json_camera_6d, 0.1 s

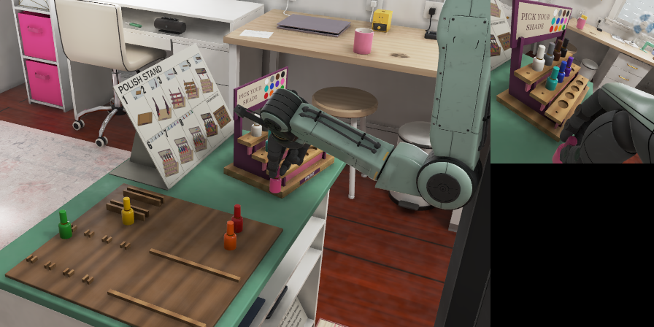R 75 14 1391, -21 78 58, 53 -41 74, 5, tips 19 44 149, 31 68 150, 8 70 150, -13 50 68. Base. Camera 803, 2 -88 -48
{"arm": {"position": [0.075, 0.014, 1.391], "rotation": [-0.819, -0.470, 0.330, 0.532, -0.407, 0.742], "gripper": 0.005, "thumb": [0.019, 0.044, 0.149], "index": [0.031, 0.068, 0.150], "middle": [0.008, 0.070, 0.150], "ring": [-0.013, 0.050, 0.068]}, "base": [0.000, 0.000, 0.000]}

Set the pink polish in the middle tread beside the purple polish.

{"arm": {"position": [0.095, -0.020, 1.425], "rotation": [-0.852, -0.440, 0.284, 0.480, -0.440, 0.759], "gripper": 0.000, "thumb": [0.021, 0.056, 0.145], "index": [0.029, 0.061, 0.148], "middle": [0.007, 0.064, 0.148], "ring": [-0.013, 0.051, 0.067]}, "base": [0.000, 0.000, -0.001]}
